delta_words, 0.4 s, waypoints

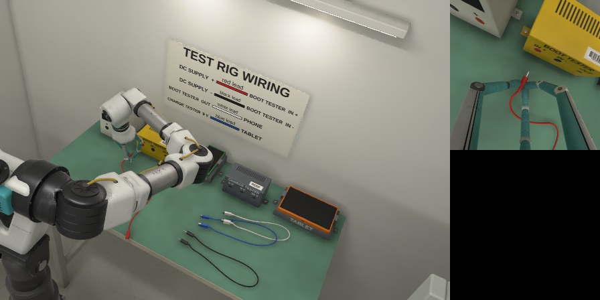R -182 1184 1173, 15 96 24, 86 0 -51, 4, tips 0 -16 198, 4 2 199, -3 3 198. Base. Camera 1233, 11 68 73, 99 -16 0

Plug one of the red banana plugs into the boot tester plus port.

R right 11 up 1 away 19 tipaway 1 ccw 1 open 10t500517494i478487488m520488490 B500500500
